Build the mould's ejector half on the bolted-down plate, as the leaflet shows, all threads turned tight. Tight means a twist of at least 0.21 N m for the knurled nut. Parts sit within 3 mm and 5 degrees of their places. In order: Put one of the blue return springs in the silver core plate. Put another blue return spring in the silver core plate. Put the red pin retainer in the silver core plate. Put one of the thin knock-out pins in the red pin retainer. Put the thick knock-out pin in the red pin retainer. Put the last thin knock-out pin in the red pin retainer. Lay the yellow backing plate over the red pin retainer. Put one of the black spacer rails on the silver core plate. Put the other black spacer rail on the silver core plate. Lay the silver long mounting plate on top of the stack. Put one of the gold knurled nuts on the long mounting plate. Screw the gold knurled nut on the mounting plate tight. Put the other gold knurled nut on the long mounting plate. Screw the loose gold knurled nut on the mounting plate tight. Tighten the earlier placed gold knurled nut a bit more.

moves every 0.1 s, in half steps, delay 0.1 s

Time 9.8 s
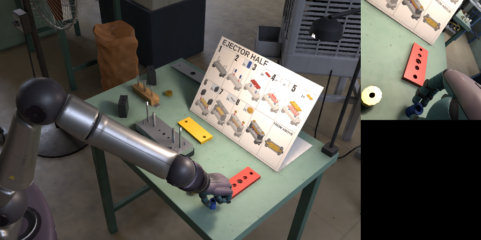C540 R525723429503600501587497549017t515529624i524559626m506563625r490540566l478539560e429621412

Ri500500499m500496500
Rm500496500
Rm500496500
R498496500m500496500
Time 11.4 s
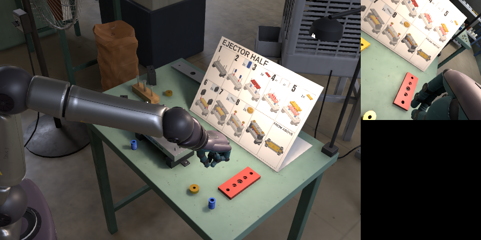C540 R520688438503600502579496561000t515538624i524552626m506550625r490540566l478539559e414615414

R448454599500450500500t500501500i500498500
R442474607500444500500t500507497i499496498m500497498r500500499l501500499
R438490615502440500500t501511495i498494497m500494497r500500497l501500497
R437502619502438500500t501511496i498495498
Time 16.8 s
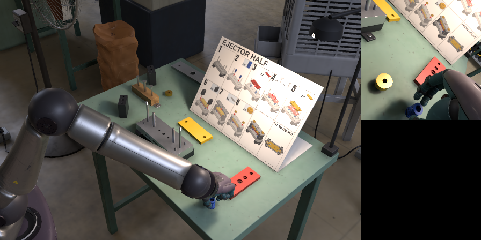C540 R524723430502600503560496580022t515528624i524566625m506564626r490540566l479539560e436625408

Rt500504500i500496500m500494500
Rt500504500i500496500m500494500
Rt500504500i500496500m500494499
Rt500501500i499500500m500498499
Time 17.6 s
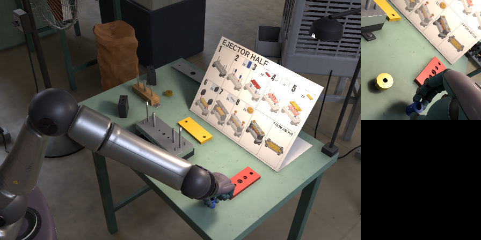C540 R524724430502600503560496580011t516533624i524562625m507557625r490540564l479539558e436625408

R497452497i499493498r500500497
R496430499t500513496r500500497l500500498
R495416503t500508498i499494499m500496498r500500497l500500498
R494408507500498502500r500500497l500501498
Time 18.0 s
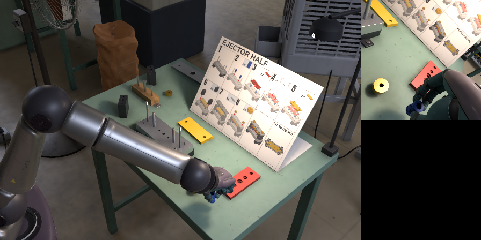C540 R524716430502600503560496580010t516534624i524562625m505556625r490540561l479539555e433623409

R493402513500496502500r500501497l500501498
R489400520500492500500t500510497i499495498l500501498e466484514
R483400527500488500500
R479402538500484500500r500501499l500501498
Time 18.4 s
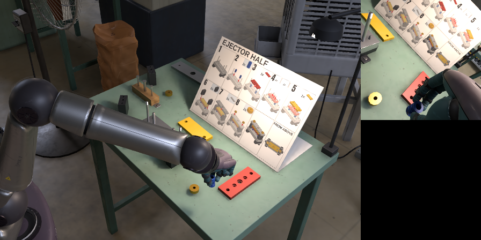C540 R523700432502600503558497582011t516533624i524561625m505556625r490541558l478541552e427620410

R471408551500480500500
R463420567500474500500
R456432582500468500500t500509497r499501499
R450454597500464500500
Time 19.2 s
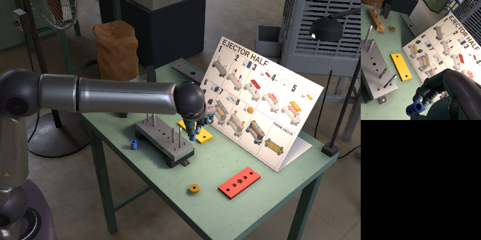C540 R509681459501600503526497597011t515533624i524562625m505556625r490542556l478542551e419617414

R437516619500454500500
R442528607500458500500
R452544591502466500500
R467556560502476500500
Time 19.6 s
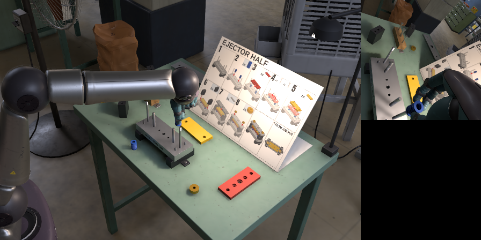C540 R499685478500600503501497600011t515533624i524562625m505556625r490542556l478542551e421618418

R480556532
R491540512
hold
hold
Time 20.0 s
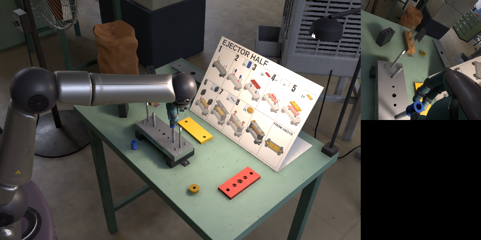C540 R496693484500600503493497600011t515533624i524562625m505556625r490542556l478542551e424619420

R499500498500500500500
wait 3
R502502499501500502500
R504504499501500504500
R505506497501500504500t499509498m501497499r500501500
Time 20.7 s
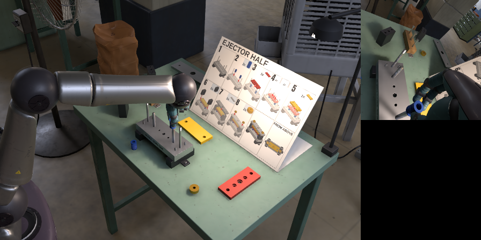C540 R496694484499600504493496600011t515533624i524562625m505556625r490542556l478542551e425620420

R500506498
R499508498
R499512498
R499512498
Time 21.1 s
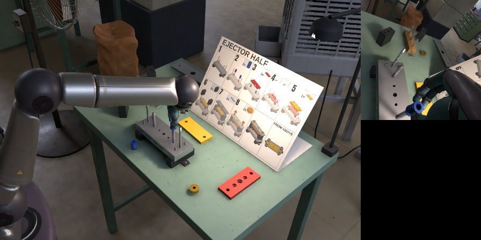C540 R496695484497600504493496600011t514533624i524561625m507557626r490543556l478542551e426620420

Rt500510497m499495498
Rt501511497i499494499
hold
Rm500495498
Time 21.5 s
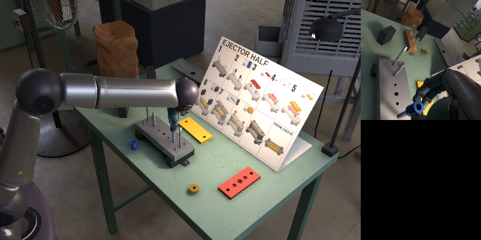C540 R496697484497600504493496600011t514533624i524561625m506557626r490543556l478542551e427621420

Ri498494498
R499506498
R499524498
R499542498e512506509
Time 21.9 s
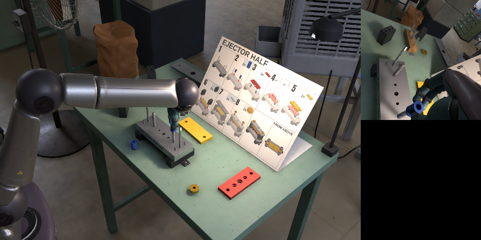C540 R496697484497600504493496600011t514533624i524561625m506557626r490543556l478542551e427621420

R498552500
R498554500t502512497
R499552498t502512496
R499542498i499493498
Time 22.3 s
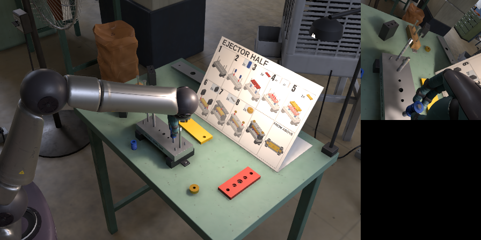C540 R496705484497600504493496600011t515533624i523561625m506557626r490543556l478542551e429622421

R499526498t501512496
hold
hold
Rt501513496i499492497m500494497
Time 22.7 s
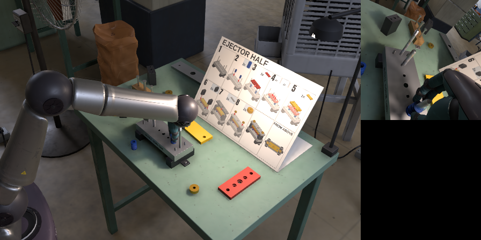C540 R496710484497600504493496600011t515533624i524562626m506557626r490543556l478542551e430623422

hold
Rt501510497i499494498m500496498
Rt500503499i499498500m500499500
R499494498t500499500i500502500m500501500
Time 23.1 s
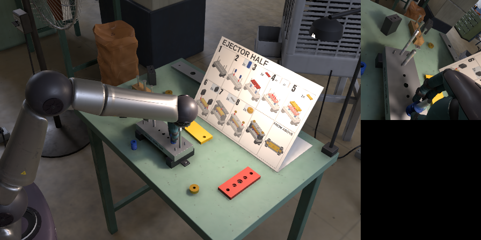C540 R496710484497600504493496600011t515533624i524561625m506556625r490543556l478542551e431623422

R499474498t500497500i500504500m500503500
R499448498t500495500i500505500m500505500
R496416499502504500500t500487500i499512500m500515499r500499502l500499504
R492396500502510500500t500490500i500508500m500514500r500498506l500499503
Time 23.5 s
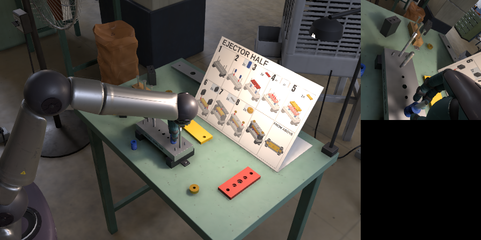C540 R496707484497600504493496600018t515530624i524565625m506560626r490543556l478542551e429622421

R487384501500520500500t500494500r500499504l501498506
R481380504500530500500l501499503
R468384505500546500500r500500502l500500503
R459392507500562500500l500500502
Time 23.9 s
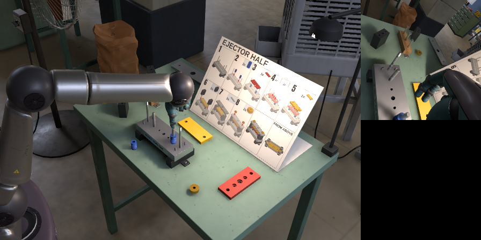C540 R495689485498600505502496600038t515520624i524573625m506573625r490541561l479539556e421618419

R453412507500574500500r500500502
R451432509498580500500r500500502l501500501
R448454510498582500500r500500502l501500501
R446468510499584498500r500500502
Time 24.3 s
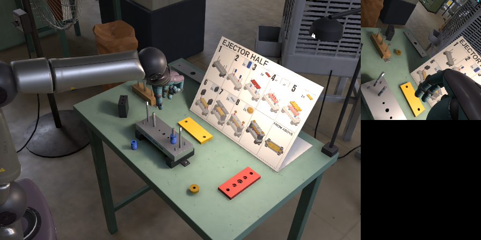C540 R488674486499600504539496592038t515520624i524573625m506574626r490541564l478539558e403612416

R446482510500586498500
R448490510500586498500r500499501l500500501
R448502510500586498500r500499501
R450512513500586498500
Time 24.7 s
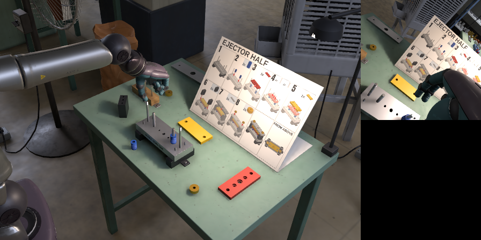C540 R479670488501600503578497563038t515520624i524573625m506574626r490541565l479539559e391611410

R448528510499588498500
R450544511499590498500
R453572509499588498500
R455596510499582498500
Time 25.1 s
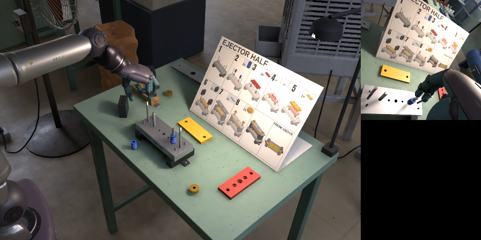C540 R470674490502600501598497519038t515520624i524573625m506574626r490540566l479539560e390611410

R461620507500568498500
R470632505500552500500
R479636501500536500500
R486636499500524500500
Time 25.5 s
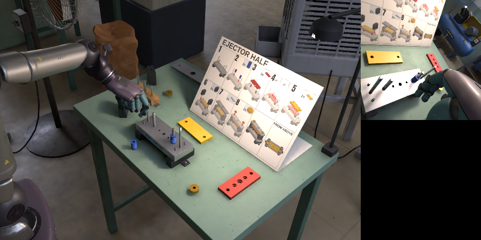C540 R464692491503600499598496478038t515520624i524573625m506574626r490540566l479539560e397612420

R493618496500514500500
R495594497
R497558497
hold
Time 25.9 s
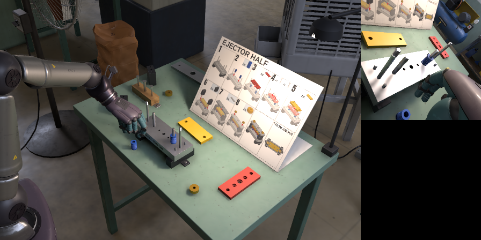C540 R462713491503600499595496468038t515520624i524573625m506574626r490540566l479539560e402615430

hold
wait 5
R501498496
hold
hold
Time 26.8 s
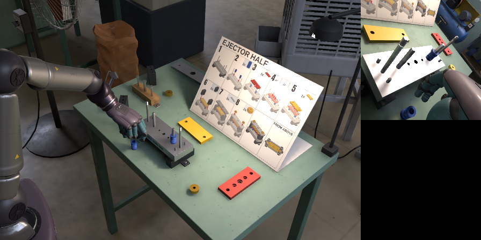C540 R462716492503600499595497468038t515520624i524573625m506574626r490540566l479539560e403615432

hold
R499516496t500505500i500495500m500495500
R499532496
R499540496t500505500i500495500m500494500
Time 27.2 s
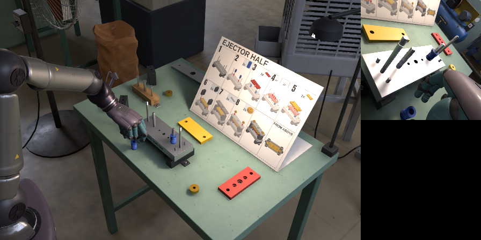C540 R462718491503600499595497468033t515523624i524571625m506571626r490540566l479539560e404615432

R500534498t500504500i500495500m500494500
R500520498t500504500i500495500m500494500
Rt500504500i500495500m500494500
Rt500504500i500494500m500494500
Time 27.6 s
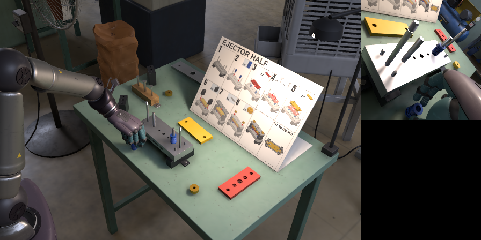C540 R462723491503600499595497468021t515528624i524564625m506563626r490540566l479539560e405617435

R499500496t500504500i500494500m500494500
Rt500505500i499494500m500494500
Rt500501500i499498500m500499500
Rt500507498i499497499m500498498r500500499l500500499
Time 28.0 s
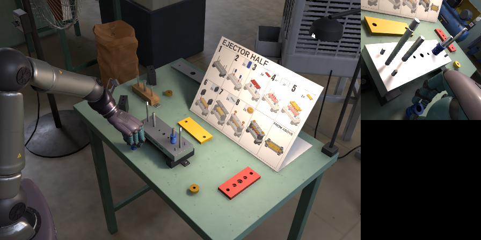C540 R462723491503600499595497468013t515530625i524559626m506557626r490540566l479539560e405617435

Rt501513496i499495498m500496497r500500497l500500497
Rt502516495i499493497m500493497l501500497
Rt501514495r500500497
Rt501514496i498491497m499492497r500500497l501501498
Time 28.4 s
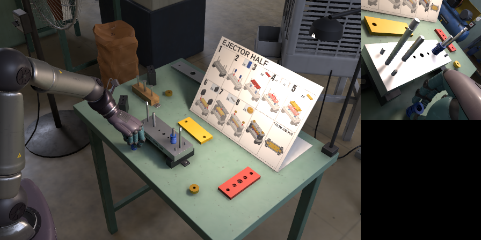C540 R462723491503600499595497468011t515532624i524559626m507558625r490540563l479539557e405617435

R500494498l501500498
R500476500r500500497l500500498
R502454500
R505430503500498500500t501515495m500494497r500501497l500500498
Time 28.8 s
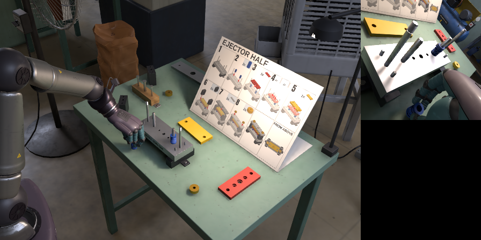C540 R462722491503600499595497468011t515532624i524558626m506557625r490540560l479540555e405617435

R511414507500496500500
R521402515500492500500r500501498l500501498
R530398522500486500500
R544398531500480500500
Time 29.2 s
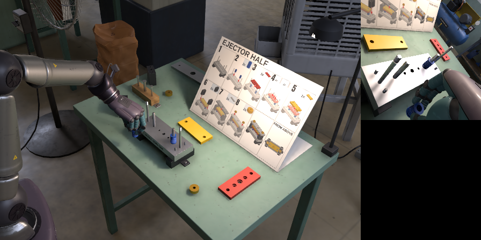C540 R464708493503600499595496470011t515532624i524559626m506557625r490541557l479540552e402615429

R557402538500476500500r500501499l500501499
R565414546500472500500
R567434547500472500500
R553474535502478499500r499501499
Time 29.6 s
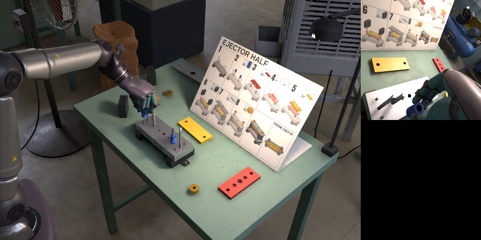C540 R473692500503600499599497484011t515532624i524559626m506557625r490542556l478542551e403614428

R532512520
R513524507502494499500
hold
hold
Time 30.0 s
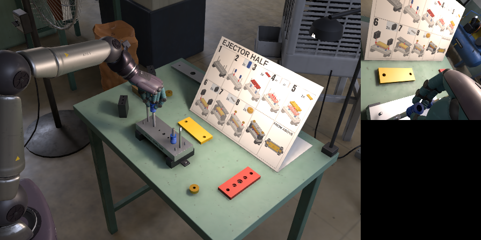C540 R479693504503600500600497491011t515532624i524559626m506557625r490542556l478542551e406616431

hold
hold
R499502498
R499506496502500499500
R499508496
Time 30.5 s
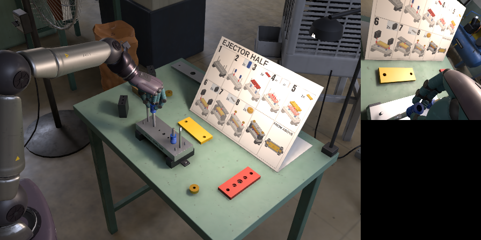C540 R479693504504600500600496492011t515532624i524559626m506557625r490542556l478542551e406616431

R501510496
R500510498
R499510498
R499506498
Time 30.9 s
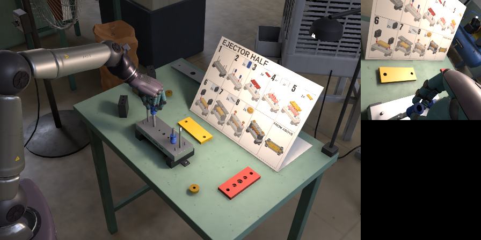C540 R479695504504600501600496492011t515532624i524559626m506557625r490542556l478542551e406616431

hold
hold
hold
R499516498
R499534498
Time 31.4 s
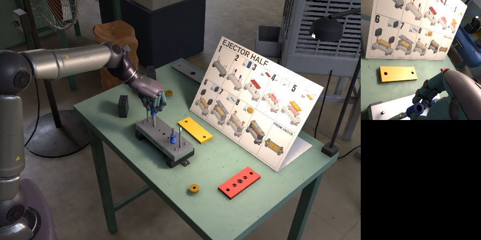C540 R479696504504600501600496492011t515532624i524559626m506557625r490542556l478542551e407616431

R499550498
R499556496
R499556496t500515495i499492497r500501500
R499550496500500498500
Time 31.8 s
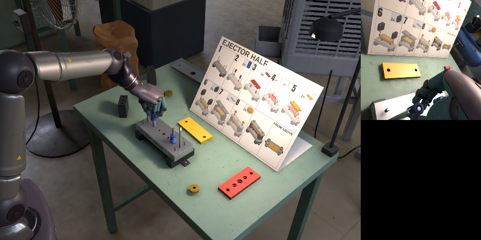C540 R479703504504600501600496492011t515532624i524559626m506557625r490542556l478542551e408617433

R499534498
hold
hold
hold
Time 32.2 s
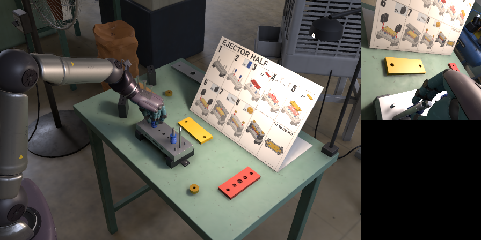C540 R479710504505600501600495492010t515532624i524558625m506557625r490543556l478542551e409618436

Rt500511497i499495498m500495498
R501496496t500504499i500498499m500498499
R501476496t500499500i500501500m500501500
R503450495t500497500i500503500m500503500
R518422492500506500500t500495500i500505500m500505500
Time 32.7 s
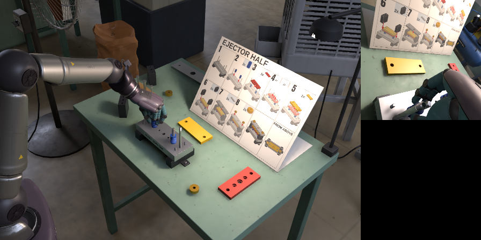C540 R479709504505600501600495492013t515531624i525559625m506558625r490543556l478542551e409618435

R541412485500510500500t500484500i499518500m500519500r500498503l501498502
R573430476500520502500t501472500i500525501m500528500r500499503l501497503
R600456468500526502500t501474499i499526500m500523500r500498507l500498505
R620486461500530502500t500486499m500516499r500500504
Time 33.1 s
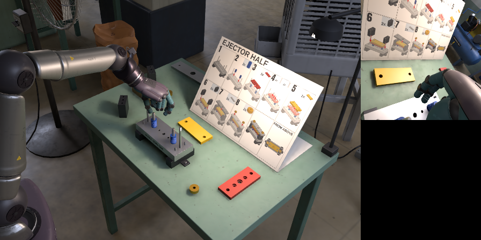C540 R485697502505600500599495487048t515514625i525577626m506577626r490542558l479540553e409617433

R628502456500532500500t500496500r500500502l501500503
R629512449500534500500m500504500r500500502l501500502
R625516439500536500500
R620518430500536500500t500501500r500500502l500500502
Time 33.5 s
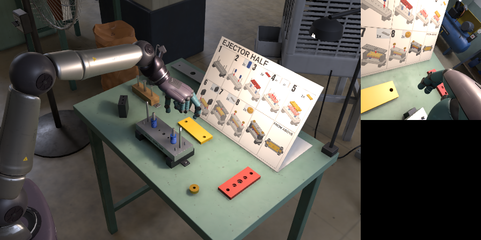C540 R505696496504600499595496469077t515500624i524592625m506593625r490541563l479539557e418622439

R614518420500536500500r500500502e573544511
R602518407502536500500
R594518397502536500500r500499501
R584518388500536500500
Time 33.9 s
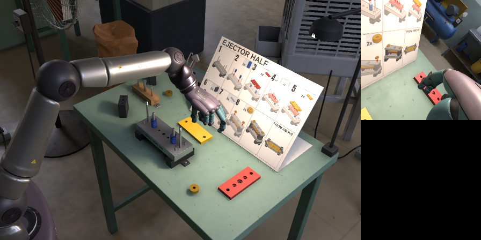C540 R525699485503600499586497450077t515501624i524592625m506593625r490541565l478539559e430629442

R575518382500536500500
R570528381500534500500
R563540383500532500500
R552568401500526500500
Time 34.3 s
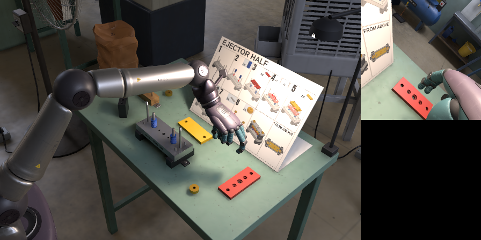C540 R539702466502600499574498433077t515501624i524592625m506593625r490540566l478539559e439634440

R539588423500522500500
R524592450
R513578472500508500500
R505548489
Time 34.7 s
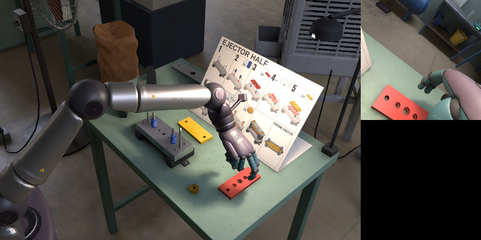C540 R546715453501600498565498424077t515501624i524592625m506593625r490540566l478539559e446641439

R499524496
hold
hold
hold
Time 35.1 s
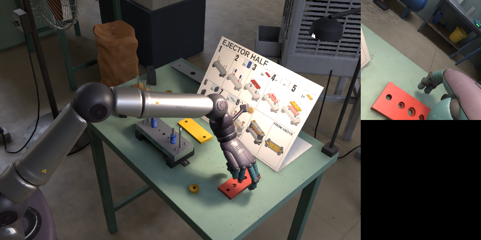C540 R547722451501600498564498423077t515501624i524592625m506593625r490540566l478539559e448643440

hold
R499514498t500505500i500495500m500495500
R499530498e509510498
R499536498t500505500i500495500m500495500
R498532500500498498500t500505500i500495500m500495500
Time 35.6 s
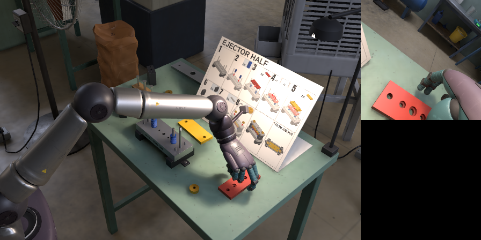C540 R547724451501600498564498423069t515505624i524588625m506589625r490540566l478539559e449643440

R498520500i500495500m500495500
Rt500504500i500495500m500495500
Rt500505500i500495500m500495500
Rt500505500i500495500m500495500
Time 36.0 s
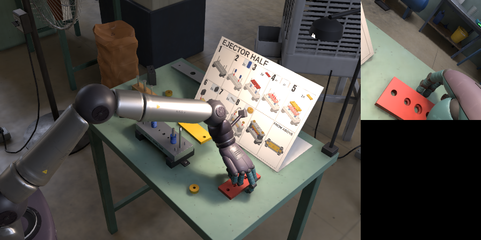C540 R547727451502600499564498424060t515508624i524582625m506583625r490540566l478539559e449644440

Rt500505500i500495500m500495500
Ri500501500m500499500
Rt500506500i500501500m500501500
Rt500502500i500499500m500499500
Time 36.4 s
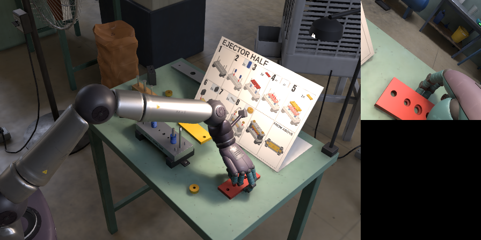C540 R547727452502600499564498424056t515509624i524579626m506579626r490540566l478539559e449644440

Rt501513499i499492499m500493498r500500499l500500499
Rt502525497i499487498m500487497r500500497l501500497
Rt502534494i499484497m500485496
R499506496r500500497l501501497
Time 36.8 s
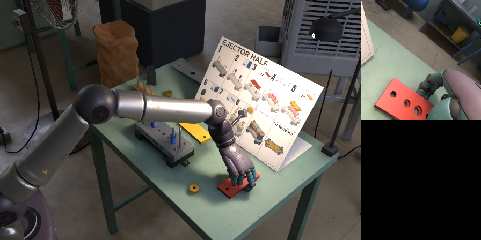C540 R547727452502600500565499424049t515512624i524576625m506576625r490540564l479539557e449644440

R499502496t502534493i498484497m499485496r500500497l501501497
R499494496i498484497
R499474496t503534492r500500497l500500498
R499450496l500500498
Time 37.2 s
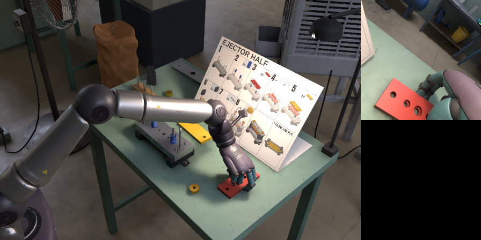C540 R547727452501600499565499424048t515512624i523575625m506575625r490540561l479540554e449644440

R496420499498498500500r500501497
R491402504500496500500
R484392508500490500500m500484495l500501499
R478392515500484500500
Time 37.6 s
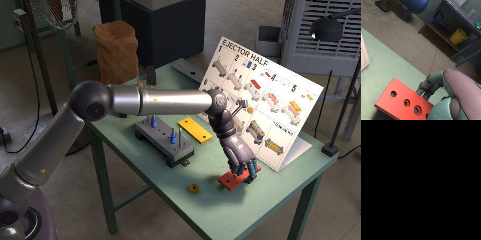C540 R546716452501600498565498424048t515513624i523576625m506576625r490541558l479540552e447641439

R466392523500476500500r500501499l500501499
R456398531500466500500
R441406541500456500500
R428416551500446500500t502533492r499501499l500501499
